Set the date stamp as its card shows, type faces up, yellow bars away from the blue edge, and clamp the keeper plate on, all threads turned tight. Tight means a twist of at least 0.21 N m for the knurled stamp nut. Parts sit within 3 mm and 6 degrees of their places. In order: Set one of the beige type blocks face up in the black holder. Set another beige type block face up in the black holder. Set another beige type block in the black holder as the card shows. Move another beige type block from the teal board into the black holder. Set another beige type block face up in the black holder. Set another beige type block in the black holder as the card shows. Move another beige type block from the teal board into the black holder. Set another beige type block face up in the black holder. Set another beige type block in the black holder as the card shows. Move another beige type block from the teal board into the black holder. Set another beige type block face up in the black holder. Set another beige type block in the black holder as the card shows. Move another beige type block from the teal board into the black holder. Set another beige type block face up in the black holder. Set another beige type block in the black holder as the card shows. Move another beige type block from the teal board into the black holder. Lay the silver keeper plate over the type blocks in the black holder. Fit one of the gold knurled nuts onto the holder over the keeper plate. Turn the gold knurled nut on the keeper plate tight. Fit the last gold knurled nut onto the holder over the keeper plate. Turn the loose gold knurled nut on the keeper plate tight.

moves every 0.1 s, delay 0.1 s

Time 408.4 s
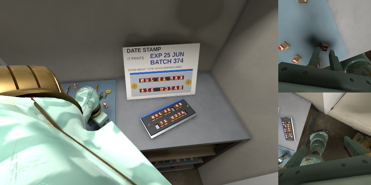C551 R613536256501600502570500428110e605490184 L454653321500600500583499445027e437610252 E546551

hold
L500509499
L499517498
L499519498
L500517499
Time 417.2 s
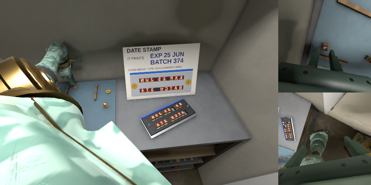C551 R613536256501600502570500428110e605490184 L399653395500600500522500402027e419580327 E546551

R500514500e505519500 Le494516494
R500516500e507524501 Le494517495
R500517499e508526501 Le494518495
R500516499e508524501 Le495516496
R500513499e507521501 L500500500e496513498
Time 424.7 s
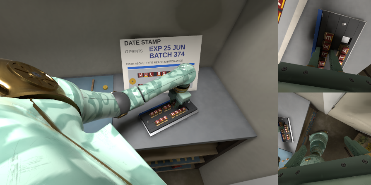C551 R611536254501600502570500428110e608496182 L545647350500600500547500412027e480600317 E546551

L494478500500499500500
L474478502500494500500
L452487504500489500500
L439494505500487500500
L436498505500486500500e438502507
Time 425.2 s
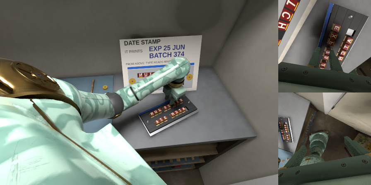C551 R611536254501600502570501428110e608496182 L534639350500600500554500416027e472602317 E546551

L435500504499486501500e435496506
L435501504499486501500e439494499
L435500504499486501500e442494492
L435500504500486500500e444492488
L436501504500486500500e448490484
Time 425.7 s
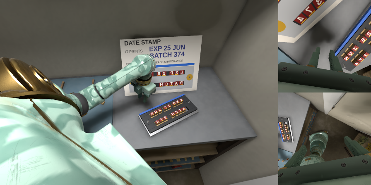C551 R611536254501600502570501428110e608496182 L501639353500600500573500432027e440602316 E546551

L435501504499486501500e453489480
L435500504499486501500e458490476
L437500504500486501500e464491474
L442502504500487501500e471493474
L449503503500489501500e479496477
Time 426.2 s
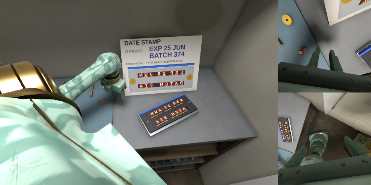C551 R611536254501600502570501428110e608496182 L471639355501600500586499450027e416597304 E546551

L461504502500492501500e487499482
L474504502500495501500e494500487
L487503501500497501500e498500494
hold
L499501499
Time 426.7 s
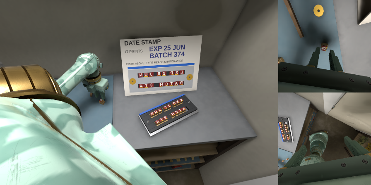C551 R611536254501600502570501428110e608496182 L450640356500600500593500464027e410596296 E546551

hold
L500501500
L500508500
L499516499
L499519499
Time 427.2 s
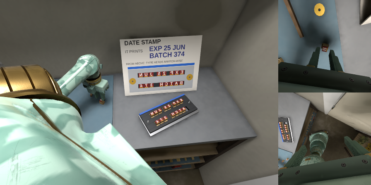C551 R611536254501600502570500428110e608496182 L450643356500600500593500464027e411597295 E546551

L500516499
L500511499
L500505500500500500473
hold
L500500500
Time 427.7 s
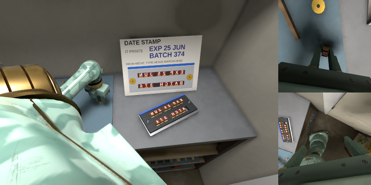C551 R611536254501600502570500428110e608496182 L450649356500600500593500464015e413599293 E546551

hold
L500498500
L500486500e497497502
L504474500500501500500
L522472497500504500500
L543478495500508500500
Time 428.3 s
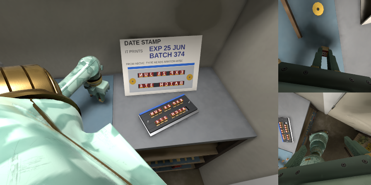C551 R611536254501600502570500428110e608496182 L451642356500600500593500463015e412598295 E546551

L558487494500511499500e516498532
L564494493499512499500e528504532
L566498493499512499500e537507530
L566499493500512499500e543508527
L567499492500513499500e549510522
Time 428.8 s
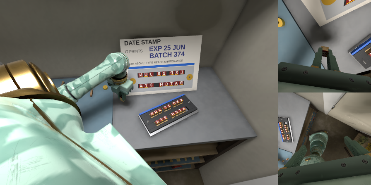C551 R611536254501600502570500428110e608496182 L482637352499600500584500445015e422597310 E546551

L567499492500513499500e555511517
L568499493500513499500e558509513
L567500493500513499500e560507508
L567499492500512499500e562504503
L568499492500512499500e563501499
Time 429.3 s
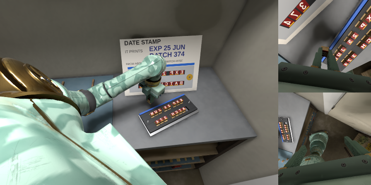C551 R611536254501600502570500428110e608496182 L517637349500600499569500428015e450601319 E546551

L568499492501513499500e563496497
L567500492501513499500e561491495
L561500492501512499500
L553501493501510499500
L540503495500508499500
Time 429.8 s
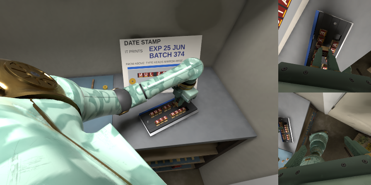C551 R611536254501600502570500428110e608496182 L547637345499600500554500416015e482598319 E546551

L527505497500505499500
L514504498
L505501499
hold
hold
L500507499500501500500
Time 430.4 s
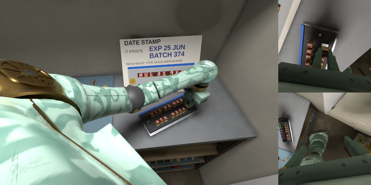C551 R611536254501600502570500428110e608496182 L560639344500600500547500412015e493593318 E546551

L500513499
L500514499
L499511500
L499509500
L499509500
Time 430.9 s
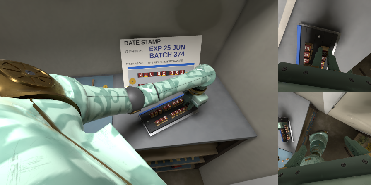C551 R611536254501600502570501428110e608496182 L560644344500600500546500411015e493594317 E546551

hold
L500502500
hold
hold
L499499500500500500512
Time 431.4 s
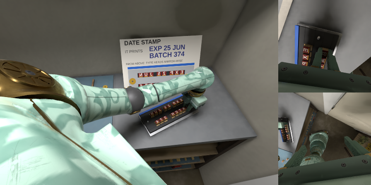C551 R611536254501600502570501428110e608496182 L560647344500600500546500411015e493594317 E546551

hold
L500498500
L499486499
L495474499500499500500
L475472501500495500500
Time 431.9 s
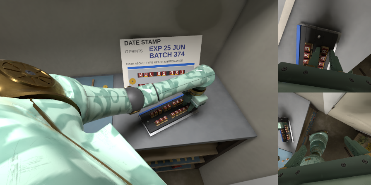C551 R611536254501600502570501428110e608496182 L560643344500600500546500411027e492594317 E546551

L453477502500491500540
L438486503500489500540e445517508
L433493503500489501540e434506517
L432498503500488501540e427494523
L433500502499488501538
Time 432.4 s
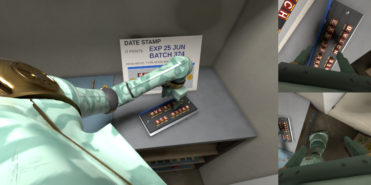C551 R611536254501600502570501428110e608496182 L533634345501600501560500420087e470600321 E546551

L432501501498488501500
L432500501499488501500
L432500502499488501500e434487491
L432500502499488501500e437485484
L432501502499488501500e439481480
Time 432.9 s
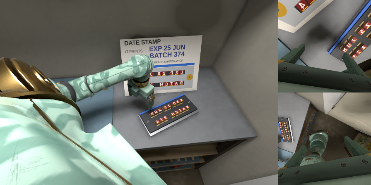C551 R611536254501600502570501428110e608496182 L498635346501600500576500435110e434594323 E546551

L432500502500488501500e442479475
L432500502500488501500e448482468
L432500502500488501500e456486461
L432500502500488501500e465491455
L432500502500489501500e473495454
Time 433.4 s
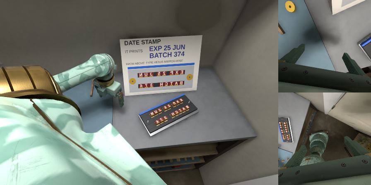C551 R611536254501600502570501428110e608496182 L463635347501600500588499453110e406586307 E546551

L432500502500488501500e480497456
L431501502500488501500e485498459
L431500502500488501500e490498464
L431500502500488501500e497503469
L431500502500488501500e500503476
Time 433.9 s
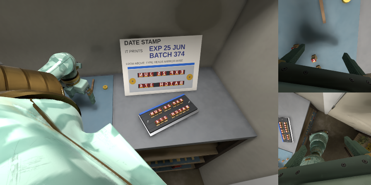C551 R611536254501600502570501428110e608496182 L428634348501600500596499472110e396584285 E546551

L431501502500488501500e499501483
L432501502500488501500e498498490
L432501501500488501500e498497495
L432500501500488501500e498497501
L433500501500488501500
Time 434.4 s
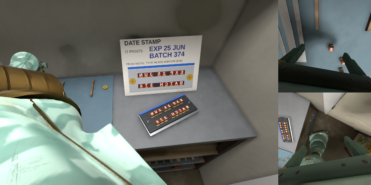C551 R611536254501600502570501428110e608496182 L393635349501600500600499493110e395584277 E546551

L438500502500489502500
L445500502500490502500
L458500501501492501500
L471500500501495501500
L484500499500497501500
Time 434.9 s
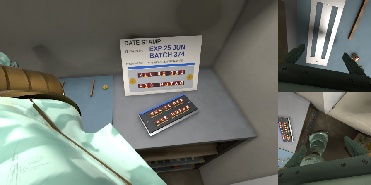C551 R611536254501600502570501428110e609496182 L366635350501600500600499510110e393581283 E546551

L494499500
hold
hold
L499505500
L499510500501500501500
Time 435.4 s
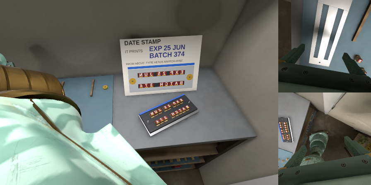C551 R611536254501600502570500428110e608496182 L363635350500600500599500512110e393580284 E546551

L500515501
L500519501
L500524501500500501500
L499526500
L499523500
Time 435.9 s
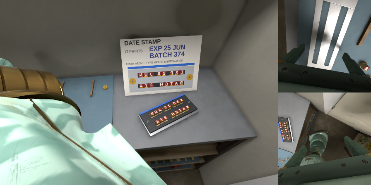C551 R611536254501600502570500428110e608496182 L363645351499600500599501512110e395583285 E546551

L500519500
L500513500
L500508500
L500503500
L500503500
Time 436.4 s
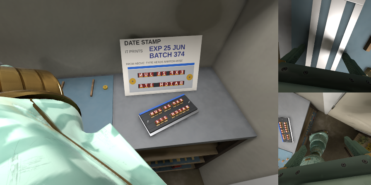C551 R611536254501600502570501428110e608496182 L363652351499600501599501512110e397586288 E546551

hold
L500503500500500501460
L500503500500500501460
L499503499500500502460
L499503500500500502490
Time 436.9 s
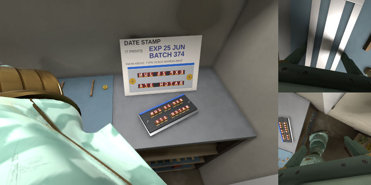C551 R611536254501600502570501428110e608496182 L363653351500600501599500511099e397586288 E546551

L499503500500500501490
L499503500500500501490
hold
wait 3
L499488499e499500495
L501474499
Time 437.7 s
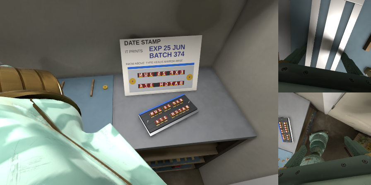C551 R611536254501600502570501428110e608496182 L363653351500600501599500511099e397586288 E546551

L514464497500502501500
L529464493500506500500
L544474490500509500500
L553487488499511499500
L558495487499512499500
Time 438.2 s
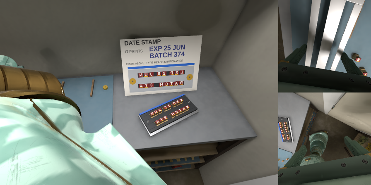C551 R611536254501600502570500428110e608496182 L371639349498600501600502506099e395585278 E546551

L559498487499512499500e505506482
L559499487500512499500
L559499487500512498500
L558499486499512499500e503504494
L559499486499512499500
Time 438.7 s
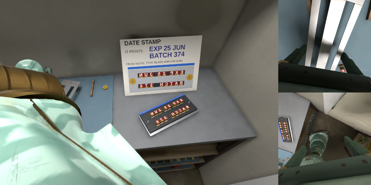C551 R611536254501600502570500428110e608496182 L401637343498600501599502485099e397587269 E546551

L559499487500512499500
L559499487500512499500
L559499487499512499500e504506514
L559499487499512499500
L559499488500512499500
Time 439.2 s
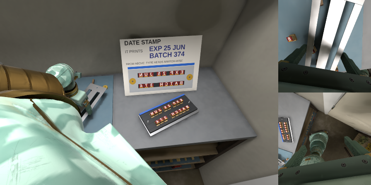C551 R611536254501600502570500428110e608496182 L434637335498600501592502462099e399589272 E546551

L560499490500513499500e510508534
L561499492499513498500e516510541
L560498494499512499500e522510546
L560498496500512499500e528510547
L560498499500512499500e536512545
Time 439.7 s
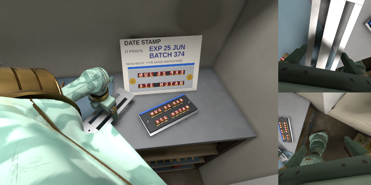C551 R611536254501600502570500428110e608496182 L465637330499600500582501443099e406593291 E546551

L560498501500512499500e544514541
L560498503500512499500e549514535
L560498505500512499500
L560498507500512499500e553505530
L559499508500512499500e554504523
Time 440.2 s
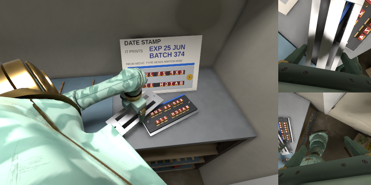C551 R611536254501600502570500428110e608496182 L496637331499600500568501426099e429600312 E546551

L559499509500512499500e557506514
L558500508500512499500
L553502507500511498500
L540504505500508498500
L527506503501505499500
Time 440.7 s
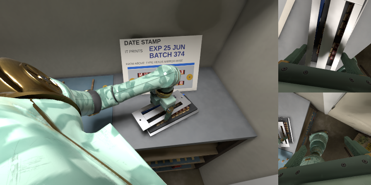C551 R611536254501600502570500428110e608496182 L526638336499600499551500414099e458602319 E546551

L514504501
hold
hold
hold
hold
L500502500
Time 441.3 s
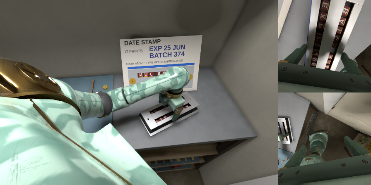C551 R611536254501600502570500428110e608496182 L533640337500600500547500412099e465602318 E546551

L500504500
L500505500500501499500e500504494
L499505500
L499505499
L500505499
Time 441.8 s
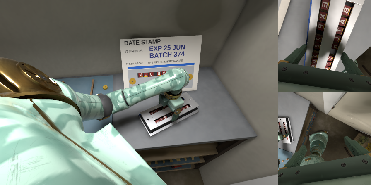C551 R611536254501600502570500428110e608496182 L533642337501600500546500411099e465604316 E546551

L500504500
L500504500
L500505500
L500505499
L499505499
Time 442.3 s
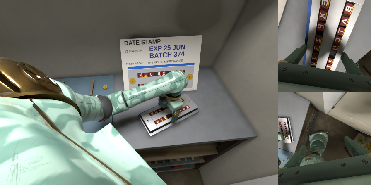C551 R611536254501600502570500428110e608496182 L533646337501600500546500411099e465604315 E546551

L499504500
hold
L500500500
hold
hold
L500500499500500500511
